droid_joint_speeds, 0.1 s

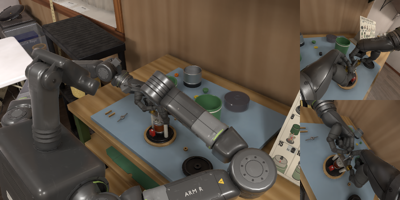R joints 112 33 -70 122 -102 90 -120, 438 -33 109, 0 0 -100, 88 48 0, 0, tips 8 37 106, 28 58 109, 6 45 70, -10 41 62, -22 41 56. L joints 101 56 -76 122 103 -38 59, 433 21 114, -34 -75 -58, -91 42 -1, 0, tips 20 -41 104, 19 -53 105, 7 -43 69, -10 -41 61, -22 -40 56. Torso joints 149. Base. Camera -84 -587 745, 52 62 -59, 74 -67 -6

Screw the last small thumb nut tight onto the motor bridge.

[0.00, 0.00, 0.00, 0.00, 0.00, 0.00, 0.00, 1.00, 0.019, -0.003, -0.006, -0.012, 0.002, 0.000, 0.000, 0.000, 0.000, 0.000, 0.000, 0.000, 0.000, 0.000, 0.000, 0.00, 0.00, 0.00, 0.00, 0.00, 0.00, 0.00, 1.00, 0.000, 0.000, 0.000, 0.000, 0.000, 0.000, 0.000, 0.000, 0.000, 0.000, 0.000, 0.000, 0.000, 0.000, 0.000, 0.000, 0.000, 0.000, 0.00]
